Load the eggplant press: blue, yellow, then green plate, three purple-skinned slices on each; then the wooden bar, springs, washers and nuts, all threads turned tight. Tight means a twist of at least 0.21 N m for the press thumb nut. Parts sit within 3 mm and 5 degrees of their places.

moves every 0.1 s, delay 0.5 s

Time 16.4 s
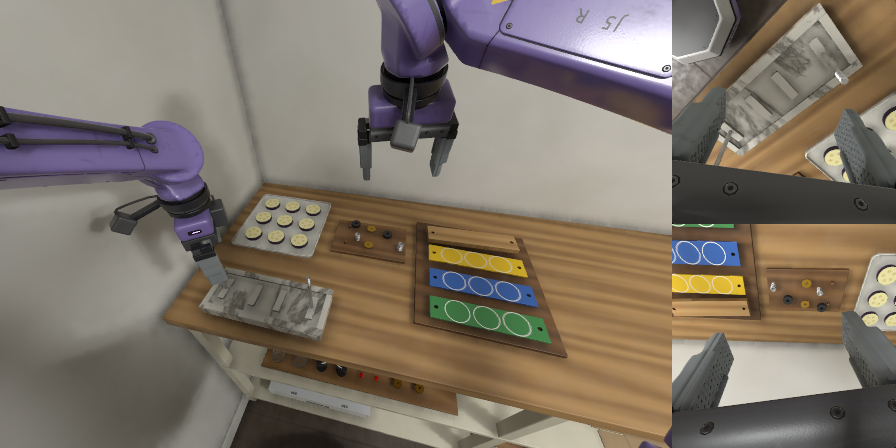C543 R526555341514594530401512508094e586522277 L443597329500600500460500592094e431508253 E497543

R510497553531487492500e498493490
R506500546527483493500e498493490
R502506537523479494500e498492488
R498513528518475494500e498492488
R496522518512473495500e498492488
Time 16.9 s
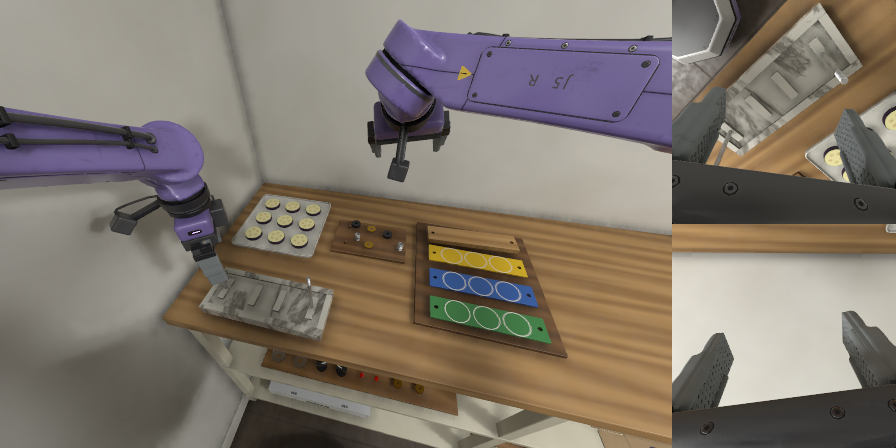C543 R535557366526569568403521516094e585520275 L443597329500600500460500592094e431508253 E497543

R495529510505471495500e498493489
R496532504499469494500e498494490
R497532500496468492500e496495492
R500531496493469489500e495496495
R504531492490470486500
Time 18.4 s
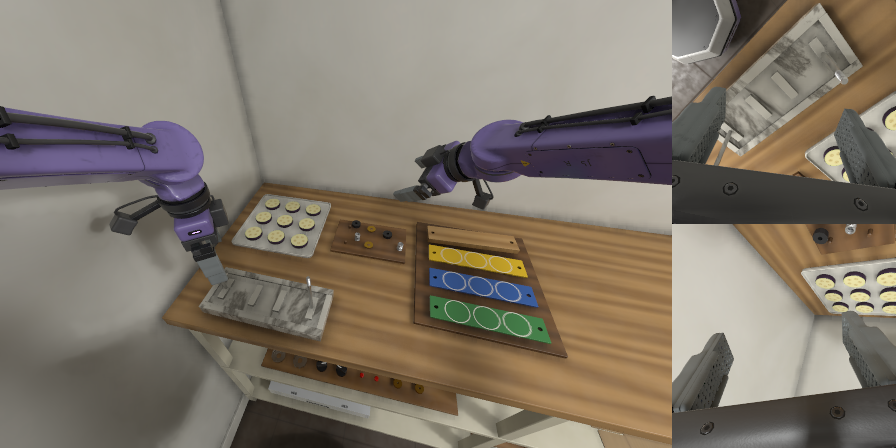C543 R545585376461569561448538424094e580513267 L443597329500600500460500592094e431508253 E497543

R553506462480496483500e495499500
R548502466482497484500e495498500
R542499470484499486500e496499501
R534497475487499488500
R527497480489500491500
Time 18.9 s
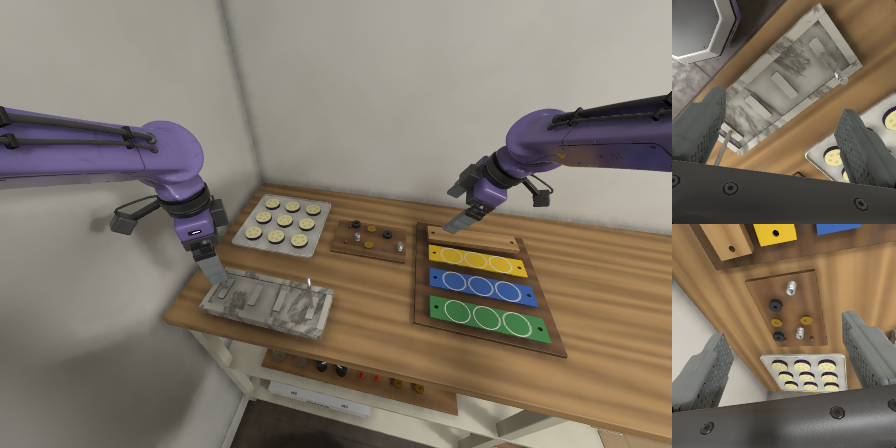C543 R568595359477593529469521407094e578512266 L443597329500600500460500592094e431508253 E497543

R519498486492500494500
R511499492495500496500
hold
hold
hold
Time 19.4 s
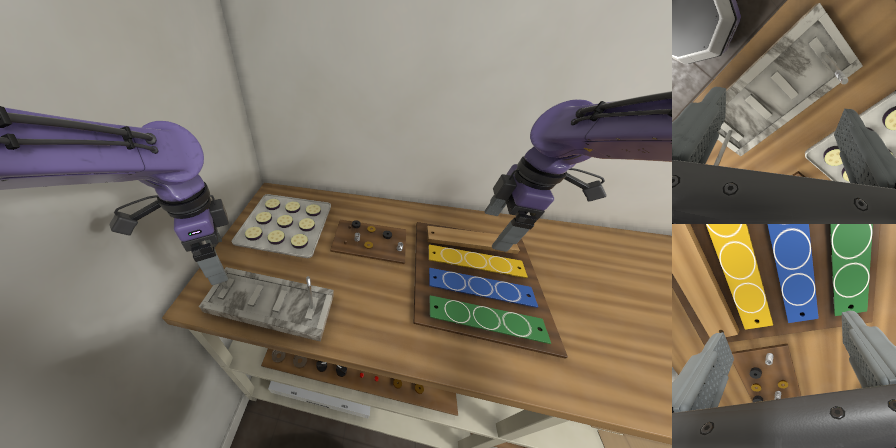C543 R587596346496600505475504403094e576512266 L443597329500600500460500592094e431508253 E497543

R499506500500500500472 L496503496499496501470
R499514500 L492507490498491503500
R499531500 L484514479496481507500
R500545500 L477520470494473510500
R500559499 L471525461491466511500e523498496
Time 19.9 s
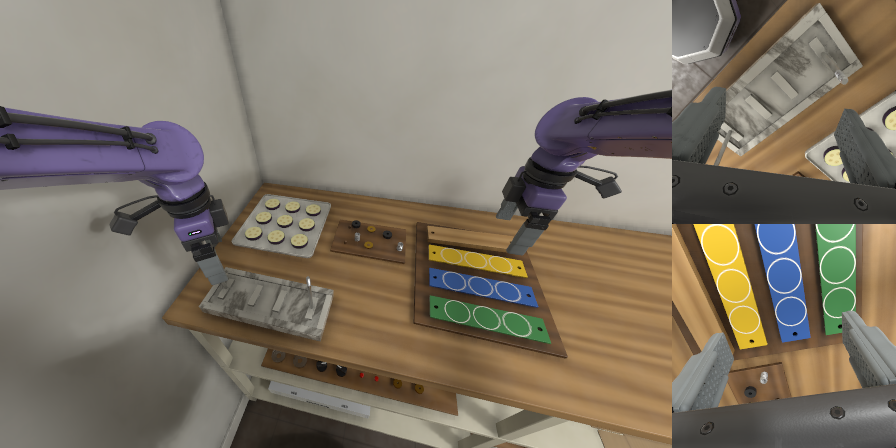C543 R590595343501600500475500403094e575512266 L443597329500600500460500592094e431508253 E497543

R500566500 L467528456489461512500
R499567500 L466530453487459511500
R499562500501500500500 L466530452486459510500
R499548500 L469528454485461508500
R499533499 L472525456486464506500
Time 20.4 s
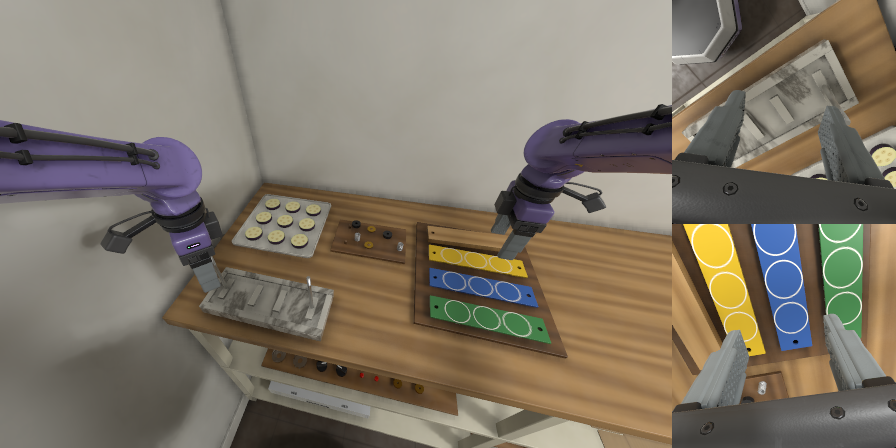C543 R590605344501600499475500403066e576513269 L437602322493600495441500581064e435507252 E497543

R499518499 L478520465488471504500
L485514475492479502500
R500502500 L492508487495489501500
hold
hold
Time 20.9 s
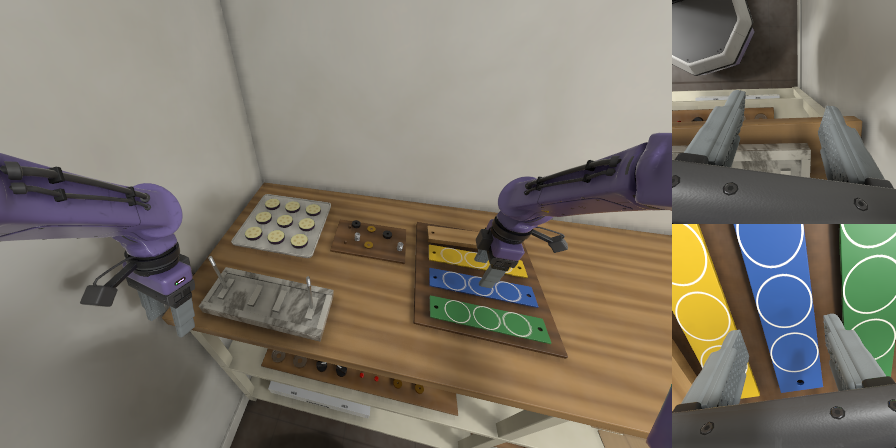C543 R590630343500600500475500403066e578521280 L424614303489595471407500536064e443508255 E497543

hold
hold
hold
R499505499
R500511499500499501500
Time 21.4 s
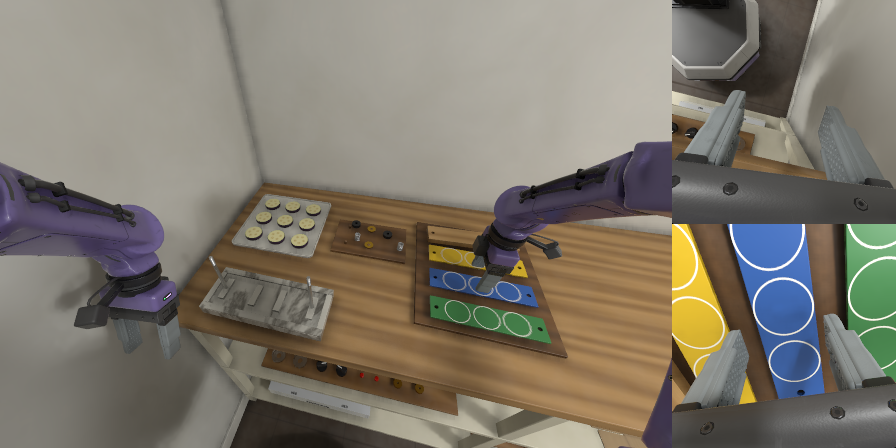C543 R590633343501600500475500403066e579522282 L419619295495591460401500513064e442510260 E497543

R500520498
R500524499
R500522499
R500516500
R500509500
R500504500500500500482
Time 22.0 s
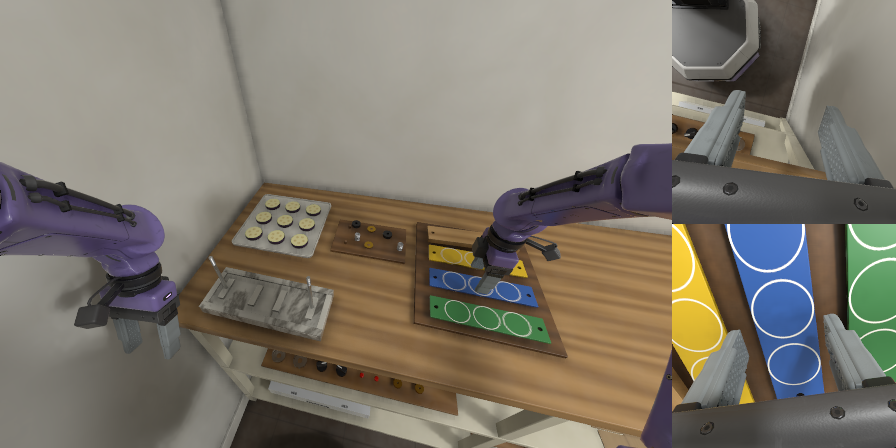C543 R590635343500600500475500403066e579523282 L419619295495591460401500513064e442510261 E497543

hold
hold
hold
hold
Re511501496
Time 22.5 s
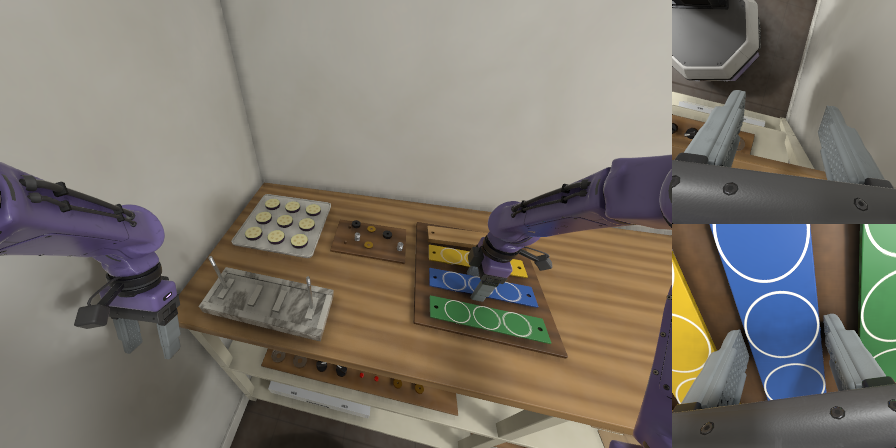C543 R590643343500600500475500403065e580527286 L419619295495591460401500513064e442510260 E497543

Re524504493
R500500499e536507489
Re541510488
Re542514487
Re543518487
Re543522486
Re543526486
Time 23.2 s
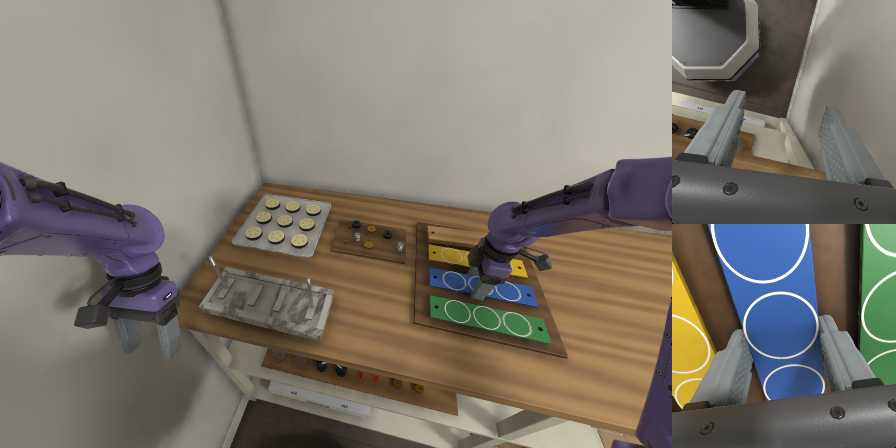C543 R590643343500600500476500403057e583527285 L419619295495591460401500513064e442510260 E497543

R500500501e541530486
Re539534486
Re536537486
Re533539486
Re529540487
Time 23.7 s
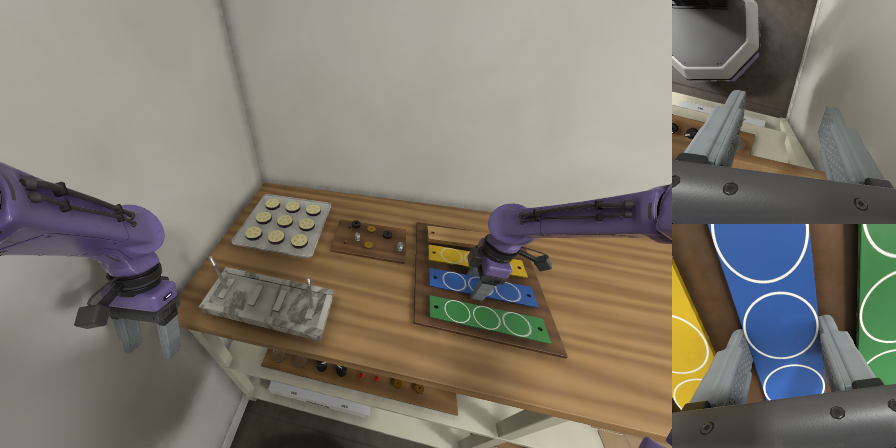C543 R590643343500600500476500403057e600533280 L419619295495591460401500513064e442510261 E497543

Re525540488
R501494500e519532489
R500486500e512517490
R487476499
R467469498 L499500499
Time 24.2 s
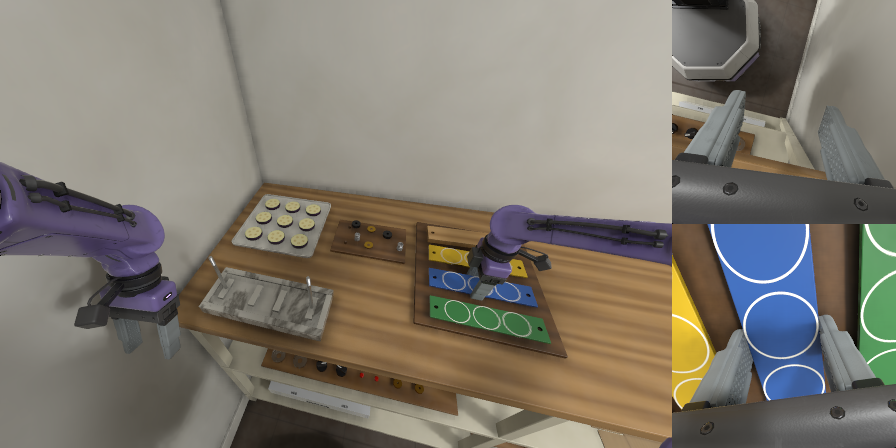C543 R590643343500600500476500403057e615547274 L419619295495591460401500513064e442510261 E497543

R445467497
R430469497e474472522
R422473496e467471527
R419476495e462472528
R418477495e457472528
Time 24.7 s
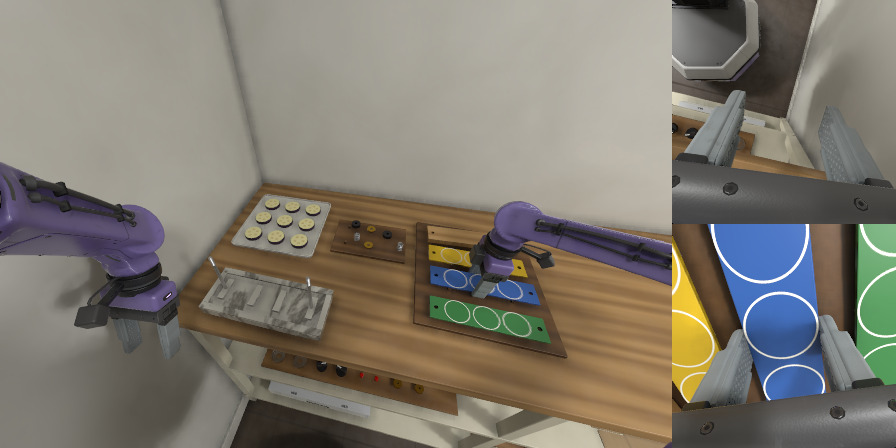C543 R589640343499600500476500403057e622558270 L419619295495591460401500513064e442510260 E497543

R417477495e452474528
R416477495e449476526
R416476495e445479524
R417476496e443482521
R417476496e440485518
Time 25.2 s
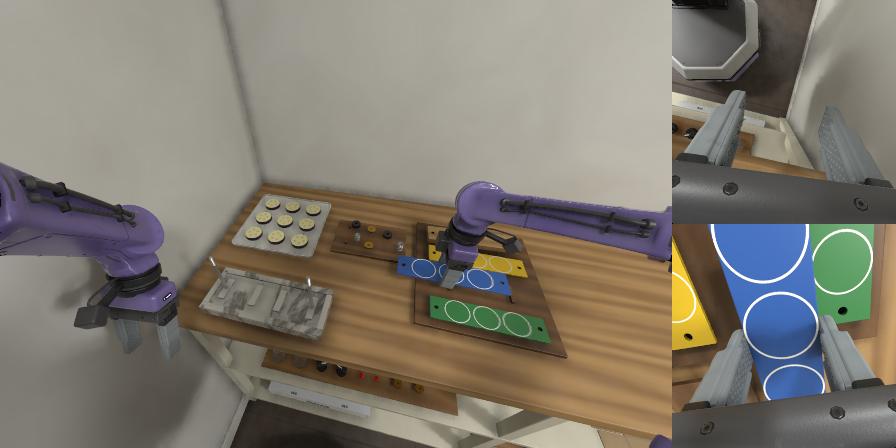C543 R563627342500600500476500403057e612547279 L419619295495591460401500513064e442510260 E497543

R417477496e438488515
R417477495e436491512
R416476495e434495509
R417476495e433499506
R417476496e431504503
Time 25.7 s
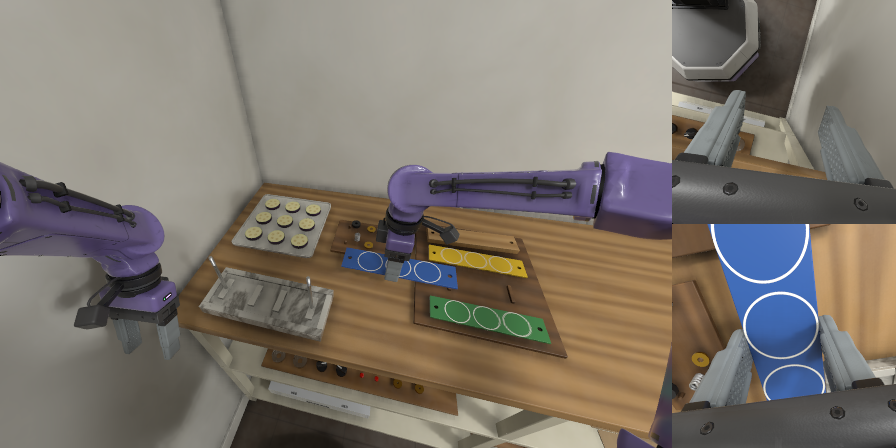C543 R529618340501600500476500403057e591537289 L419619295495591460401500513064e442510260 E497543

R417476496e429509499
R418477496e427515496
R421477496e426521491
R434485497e438526492
R453494498e455524494
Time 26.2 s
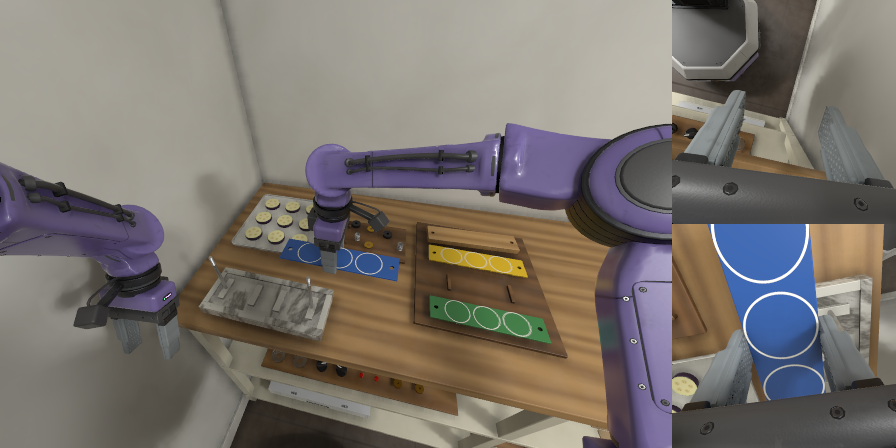C543 R496608338501600500476500403057e564533295 L419619295495591460401500513064e442510260 E497543

R474502499
R489503501
hold
R500500501
hold
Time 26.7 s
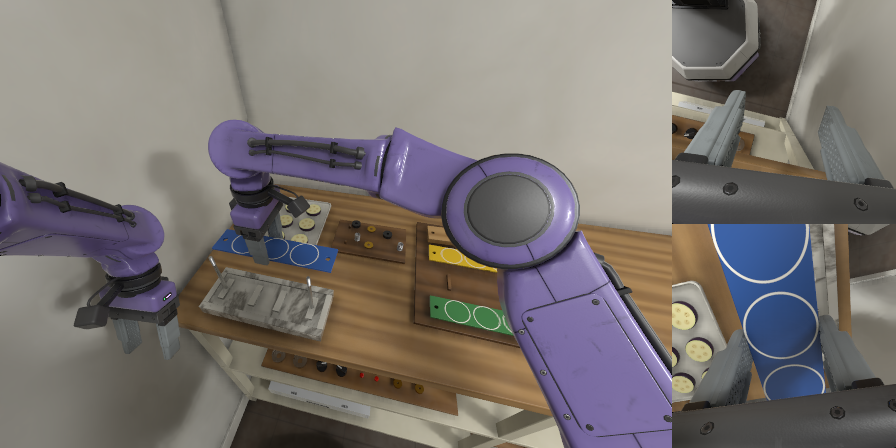C543 R464599337501600499476500403057e535539293 L419619295495591460401500513064e442510260 E497543

hold
R500506497
R499512494
R498517491
R498518491
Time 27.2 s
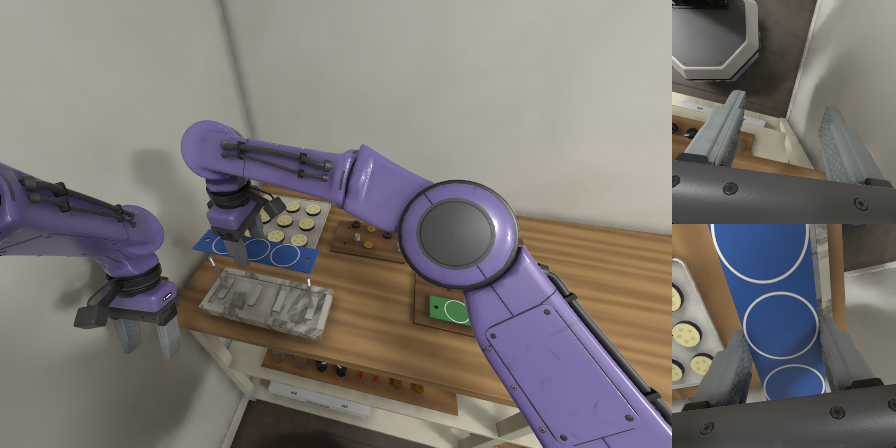C543 R456600337500600500476500403057e528544292 L419619295495591460401500513064e442510260 E497543

R499516494
R500514497
R500513499
R500513499
R500515500
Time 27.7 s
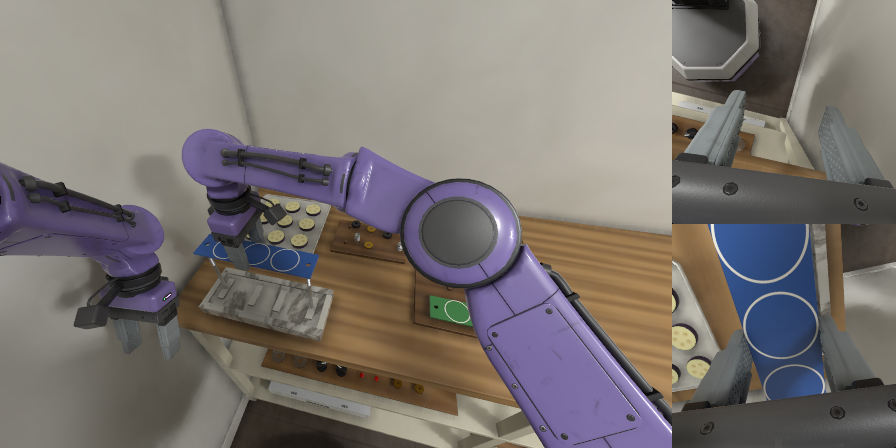C543 R456603335500600500476500403057e529544293 L419619295495591460401500513064e442510260 E497543

R500517499
R500519500
R500518500
R500513500
hold
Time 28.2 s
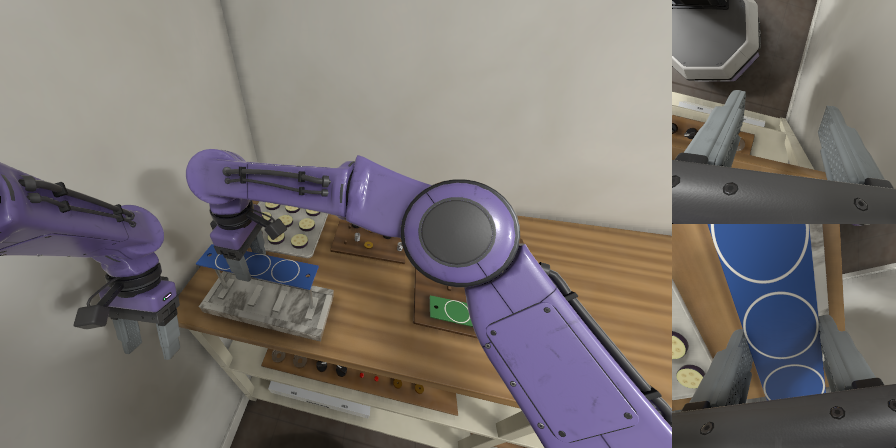C543 R456609334500600500476500403057e529544294 L419619295495591460401500513064e442510260 E497543

hold
hold
hold
R500509500e501506503
R500519500e500510505
